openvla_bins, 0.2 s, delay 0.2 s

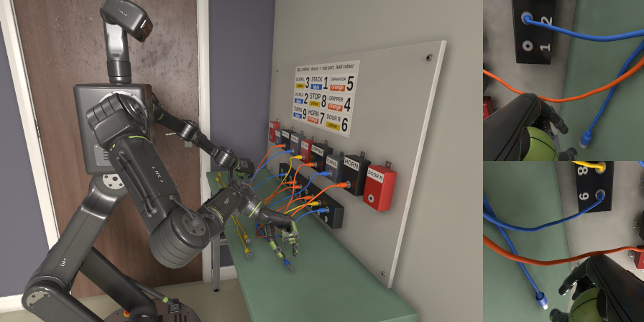R 130 257 740, 26 87 -41, 95 -15 28, 11, tips 15 28 124, 16 65 125, 6 43 74, -10 41 66, -21 39 60. L 21 79 1315, -4 46 89, -99 11 -11, 11, tips 15 -28 124, 15 -66 125, 6 -43 74, -10 -41 66, -22 -39 59. Base. Camera 497, 2 -96 -29

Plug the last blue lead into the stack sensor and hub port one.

128 137 131 132 127 128 29 128 128 128 128 128 128 128 128 128 128 128 128 128 128 128 127 137 131 122 129 128 30 128 128 128 128 128 128 128 128 128 128 128 128 128 128 128 128 128 128
